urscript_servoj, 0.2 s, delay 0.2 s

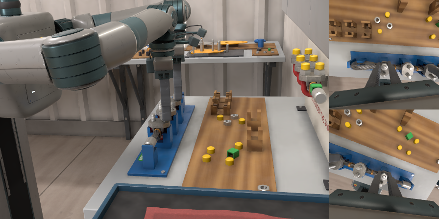R joints 96 25 -85 108 -83 95 -112, 546 -66 97, 0 0 -100, 27 -96 0, 23. L joints 98 34 -87 114 -82 93 -84, 534 123 97, 0 0 -100, 26 -96 0, 26. Torso joints 613. Camera 818 -1006 447, -27 91 -33, 96 26 -6
servoj([1.6714, 0.4445, -1.4878, 1.8881, -1.4512, 1.6632, -1.9586]) # right
rq_move(209) # right
servoj([1.7033, 0.5874, -1.5245, 1.9870, -1.4279, 1.6309, -1.4677]) # left
rq_move(203) # left
set_torso([0.613])

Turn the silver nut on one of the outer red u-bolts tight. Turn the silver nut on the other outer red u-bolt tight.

servoj([1.7088, 0.4600, -1.5371, 1.8997, -1.4282, 1.6206, -0.9332]) # right
rq_move(255) # right
servoj([1.6656, 0.5720, -1.4789, 1.9832, -1.4441, 1.6681, -2.4879]) # left
rq_move(255) # left
